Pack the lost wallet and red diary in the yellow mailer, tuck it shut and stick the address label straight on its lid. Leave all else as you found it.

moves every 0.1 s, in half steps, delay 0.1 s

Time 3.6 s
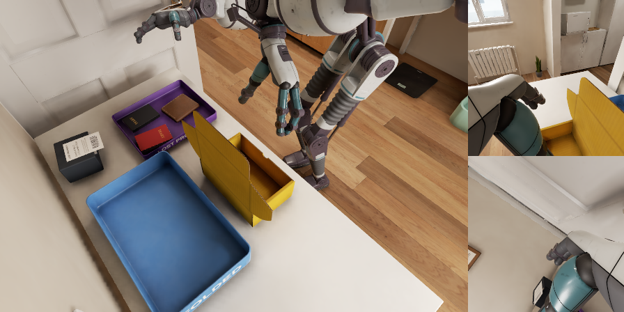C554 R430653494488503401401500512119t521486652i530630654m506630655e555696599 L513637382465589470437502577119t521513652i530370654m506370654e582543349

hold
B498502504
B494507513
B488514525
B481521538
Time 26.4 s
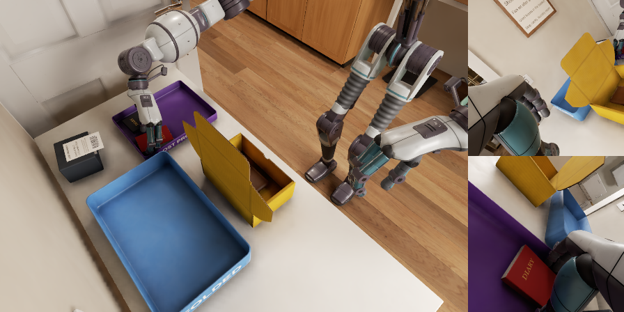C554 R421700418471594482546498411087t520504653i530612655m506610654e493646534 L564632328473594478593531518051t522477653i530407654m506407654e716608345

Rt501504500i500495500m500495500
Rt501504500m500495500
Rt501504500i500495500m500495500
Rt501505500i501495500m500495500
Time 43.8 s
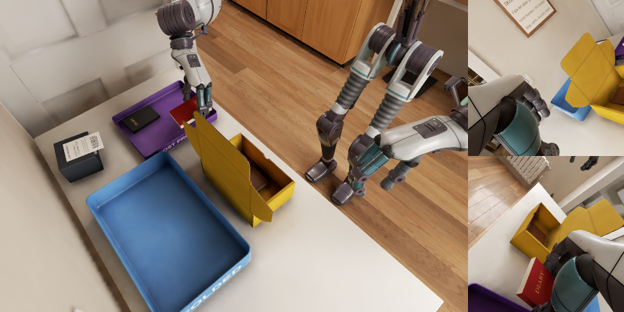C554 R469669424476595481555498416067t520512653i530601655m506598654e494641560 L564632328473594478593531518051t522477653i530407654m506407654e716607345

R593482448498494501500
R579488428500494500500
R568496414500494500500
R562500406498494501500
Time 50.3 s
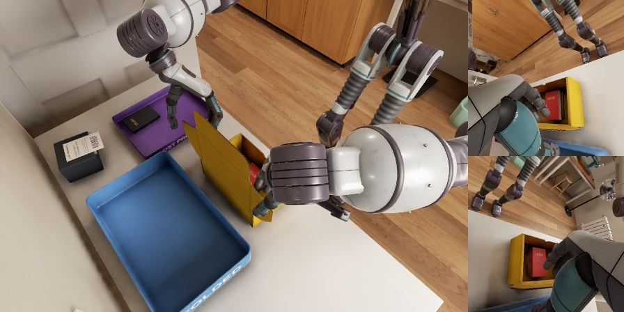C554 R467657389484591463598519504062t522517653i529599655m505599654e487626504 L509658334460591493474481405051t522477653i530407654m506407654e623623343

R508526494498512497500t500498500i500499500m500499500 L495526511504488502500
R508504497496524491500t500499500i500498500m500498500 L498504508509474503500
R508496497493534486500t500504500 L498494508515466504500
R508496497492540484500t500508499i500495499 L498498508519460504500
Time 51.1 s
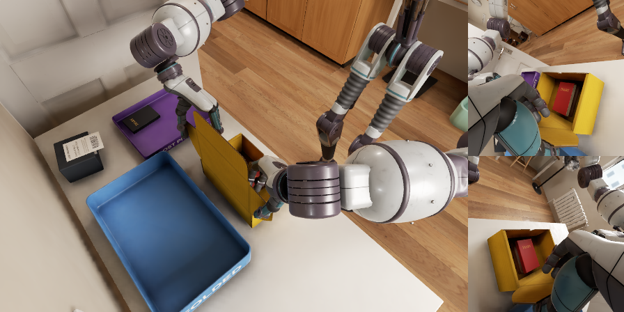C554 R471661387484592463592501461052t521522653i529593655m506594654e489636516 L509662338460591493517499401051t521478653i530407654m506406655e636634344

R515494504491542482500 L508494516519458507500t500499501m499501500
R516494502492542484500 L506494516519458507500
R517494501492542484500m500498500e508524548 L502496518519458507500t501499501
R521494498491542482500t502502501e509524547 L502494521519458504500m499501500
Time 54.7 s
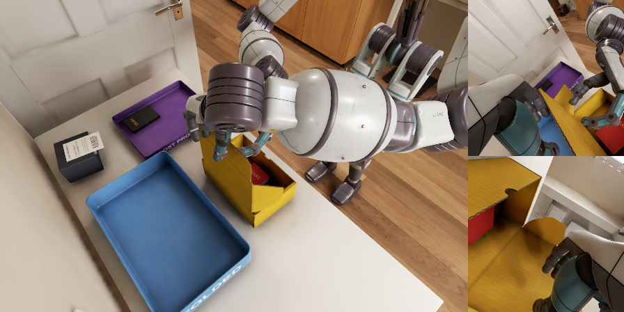C554 R492656375417507445556500417050t521522653i529593655m506593654e517673537 L484632358490599494551500414050t522477653i530407654m505406654e605614349

L544502533497496507500
L543500532497496509500
L540504531493494512500
L537508531493494512500
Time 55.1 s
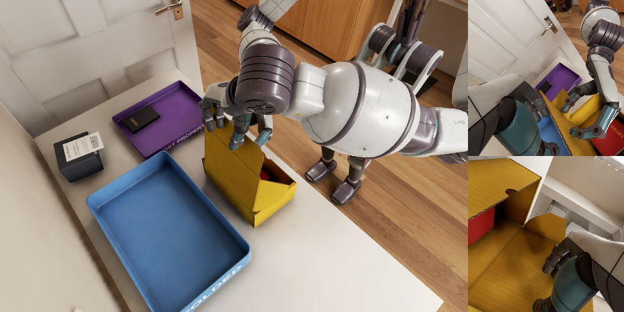C554 R493656375417507444556500417050t521522653i529593655m506592654e517673538 L493632364484598490554500416050t522477653i529407654m505406654e617621345

R497500499 L536516529493494512500e559524487
R496502498m500503502 L533524528492494513500i501500500
R495510496 L531530525490494514500i502499501
R495520496m500505502 L528536524492494513500
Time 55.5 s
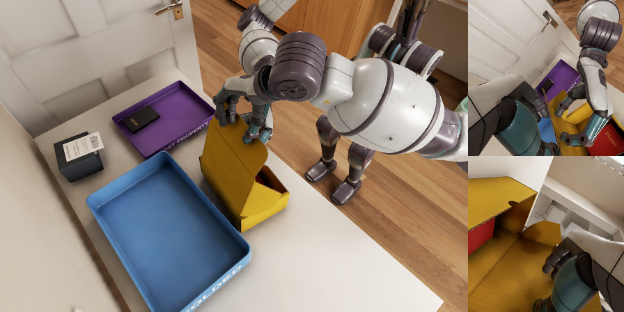C554 R493657375417507444556500417049t521522653i529593655m506590653e517673538 L499634369476596483559500419049t521477653i529408654m505406654e626624343

R492530496m500506502 L522540519492498513500
R492538496 L513542513489500512500i502497500
R492542496m500503501 L504540507489502512500
R495538496m500500499 L498538501491502511500i502496500
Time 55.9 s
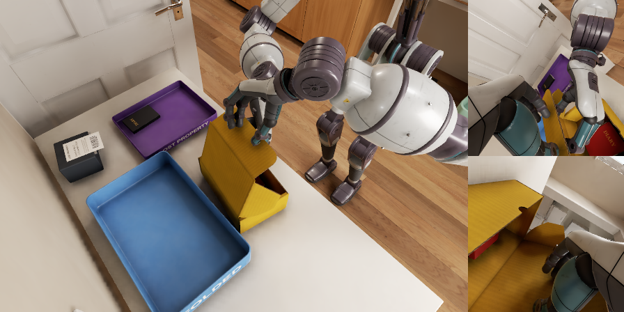C554 R492663375417507444556500417052t521522653i529593655m506596655e521677538 L503642372466590474561500421049t521477653i530409654m505406654e638632343

R504534502m500498499 L491534494494502509500i501495501
R513532508 L486530490493500507500
R513524513m500498500 L485526488494500506500i500495501
R511516512 L485520488493500504500
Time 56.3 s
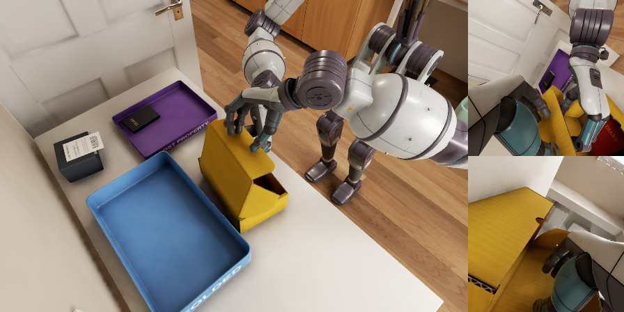C554 R493670375417507444556500417051t521522653i529593655m506594655e525679539 L502647371460587471561501421050t521477653i531408655m505406654e640635344

L488512493
R503504501 L493508497498500501500i500496500
Li499497500
R500502500
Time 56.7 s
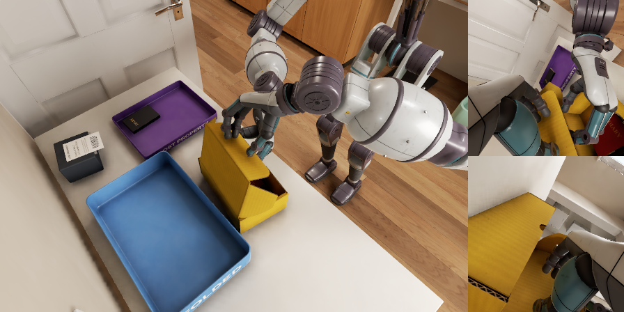C554 R494672377417507444556500417051t521522653i529593655m506593655e527681541 L500649370458585469561501420051t521477653i531406655m505406654e641636344

hold
R499500503
R507496514501500497500 L497496495502498499500
R518492531500502493500 L498484494503498498500i500500501
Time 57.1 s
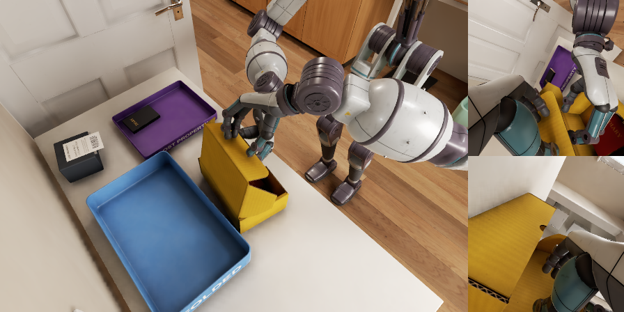C554 R495672377417507444556500417050t521522653i529593655m506593655e527681541 L500649370458585469561501420051t521477653i530405655m505406654e641636344

R529482555499504484500 L499464491505496497500
R531474573498504475500 L501448490508494497500i500502500
R510462573498506465500 L501432487509494496500
R486456562499508455500 L502432482514492496500i500503499
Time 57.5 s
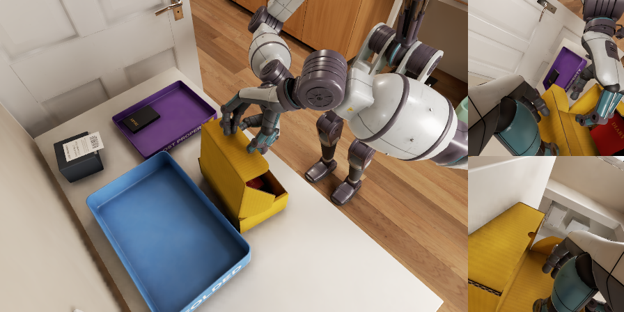C554 R500668390418519446553492416050t521522653i529593655m506593655e527679553 L501640368460587472563504423051t521477653i530405655m505406654e638632343

R468454550499508448500 L500438467520488494500
R461458545499510448500 L502460453528486491500
R457456543499510448500 L503478443531484492500
R458456542499508448500 L503496440532482493500
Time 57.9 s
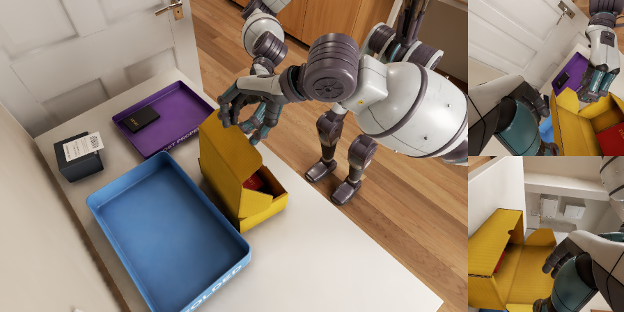C554 R495660401427547451541473413050t521522653i529593655m506593655e519671560 L501629361466593484570513430050t521477653i530407654m505406654e637628341

R458456542500508450500 L502502438532482493500e506498498
R456456542500510450500 L502504438531482492500e503496498
R456458534500510450500 L502504438531482492500e499498498
R454464525500508450500 L502508438532482491500
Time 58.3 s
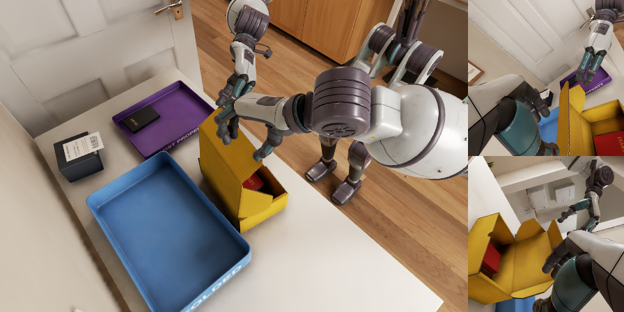C554 R487652410446571455523460411050t521522653i529593655m506593655e510661565 L502629349473596502579523444050t521477653i530407654m505406654e637628341

R454466511497508449500 L504506437533482492500
R455468497497508449500 L504502437532482493500
R453474481500508450500 L504508437531484492500
R451478473500510450500 L504506437531484492500
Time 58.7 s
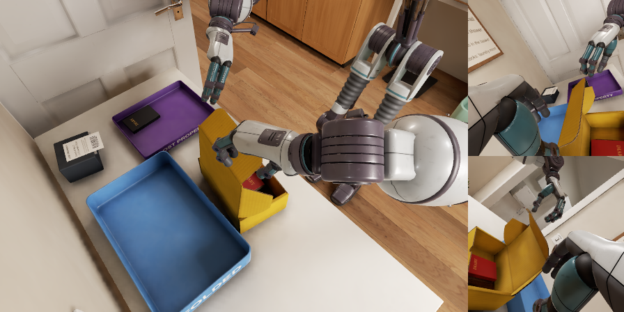C554 R479646412473586456501454411050t521522653i529593655m506593655e504655561 L503630337478595523587530461050t521477653i530407654m505406654e636628341

R451480470498510451500 L502510441531482492500
R451482470498508451500 L498516446531482492500
R454482471498508451500 L493528457531482492500
R451484470498510451500 L487542466531482492500
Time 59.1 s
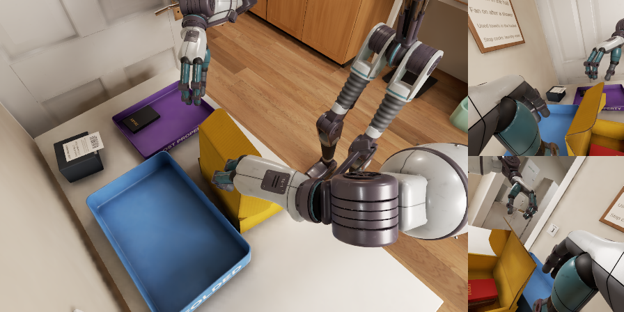C554 R469642406504590456479457412050t521522653i529593655m506593655e500653550 L503633326480589542593531479050t521477653i530407654m505406654e632628342

R452494464500510450500 L480556477529482493500
R457508457498508451500 L477562487527484494500
R466538446499508455500 L479564497520488494500e487522513
R476560442498508465500 L483556507512492497500e493520512
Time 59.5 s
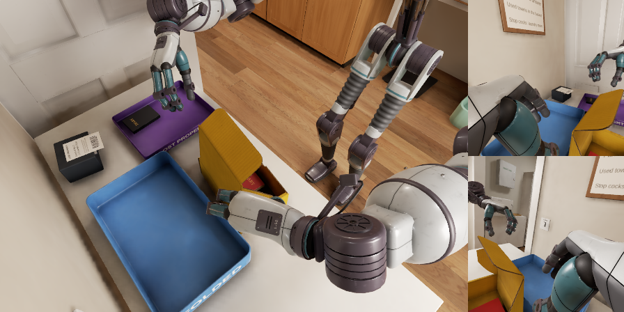C554 R461641397533582454460468414050t521522653i529593655m506593655e499654536 L499644322479579558596528497050t521477653i530407654m505406654e628633346

R494562451499506481500 L487544513e498518511
R511550466500504493500 L492534517
R528532477500502500500 L500520529
R538518485 L505512540
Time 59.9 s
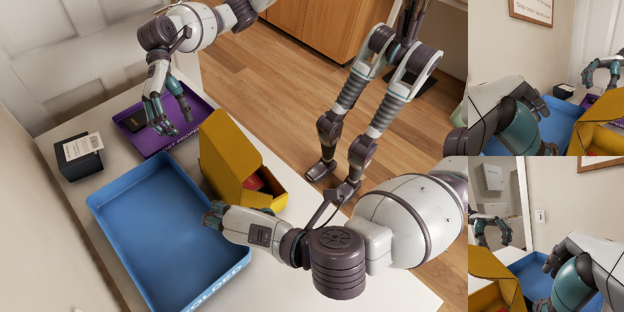C554 R461653388543577452453474416050t521522653i529593655m506593655e502658529 L496653325478577560596527500050t521477653i530407654m505406654e629637348

R543504486 L507506546500500500500
R545500485 L509502547
R544502483498498504500 L507502546499502503500
R544506487494494506500 L507504543498506508500
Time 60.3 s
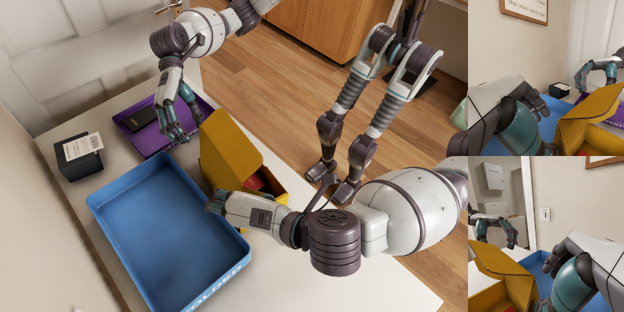C554 R470654384542577452453473416051t520522653i529593655m506593655e505661529 L498654335478578559596527500051t521477653i530407654m505406654e635642349

R542510501489490509500t502501500 L518510538497510514500
R540514514486488514500 L531514532495512518500t502499500
R540520521486486514500 L536520529493514519500
R539524519489486512500t503501500 L534524526494516516500t503498500
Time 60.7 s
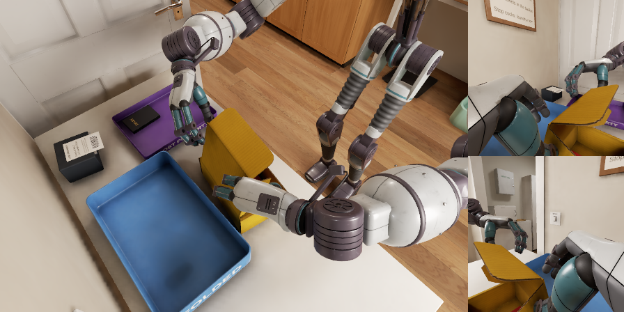C554 R478656385539577449462463415051t520522653i529593655m506593655e509666534 L503656342474577558593537492052t520478653i530407654m505406654e641649351

R535528517497486509500 L532528522494514509500
R530534513502488506500 L528532520494512502500e521510503
R528536513506488506500i501499500 L524536518493512497500e518502498
R526538514511488505500t501501500 L523540516493512493500
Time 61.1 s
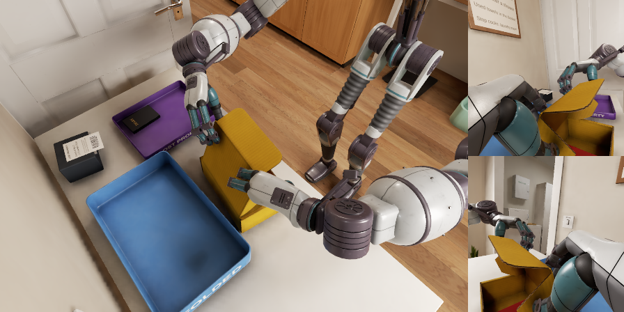C554 R486662389539578451473459413051t522522653i529594655m506593655e511668537 L509662347476579556589541481051t522477653i530407654m505406654e646651352

R523538513513488506500 L523540513490512492500
R519538511513488506500i500498500 L519538511489512491500
R516536509512490504500 L516534509492510491500t500498500
R512528507508494502500t500502500 L510528508494506492500
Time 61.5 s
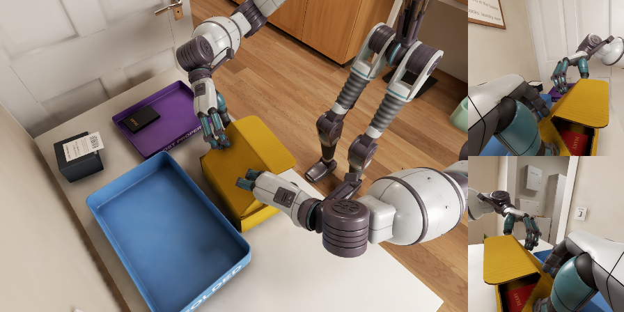C554 R490669391539583461481465408051t522522653i530594655m506593655e510667538 L514670349483583553589536472051t522478653i530406654m505406654e647651352

R507518503i499497500 L506516506
hold
Ri499500500 Lm501501500
Ri500501500
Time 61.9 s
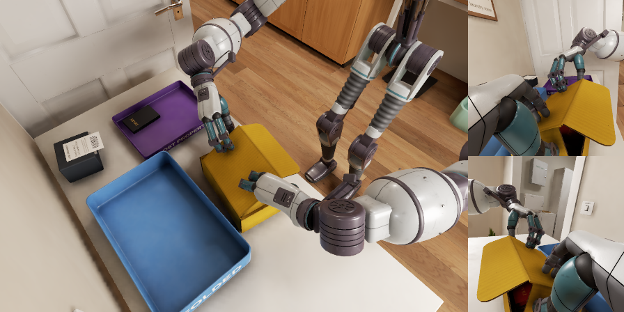C554 R491673393539585464484468407050t522523653i529592655m506594655e510667538 L516674350488585551589532468050t522477653i530407654m506406654e647651352

R500498500 L499498498501498502500t500501500i500498500m501499500
R494488502499504498500 L496486493503496505500t500506500i500494500m500494500
R487478506495510496500t499501500 L494470487506494506500t500509500i500492500m500492500
R482472512496520493500t499500500 L491446479509488506500
R482476517499532488500t499499500 L492426477507482500500t500504500
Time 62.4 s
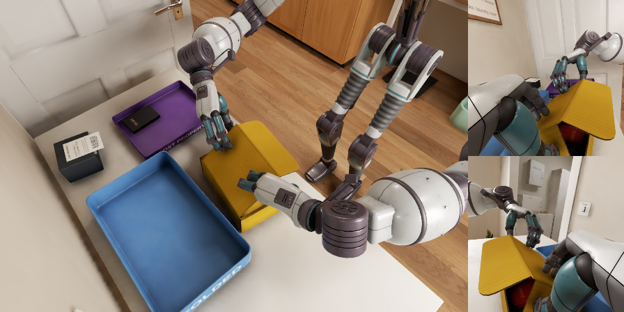C554 R490670393539583461479467408049t522524653i530594655m506593655e511667541 L514669348483583553589535473063t521483653i530401655m506400654e648651352

R488490518506540487500t500499500 L493410478497476485500
R493506519512542485500 L494408484489474469500e507422452
R493514519514542486500 L494418494485474462500
R495518518516544484500 L491436508483474461500
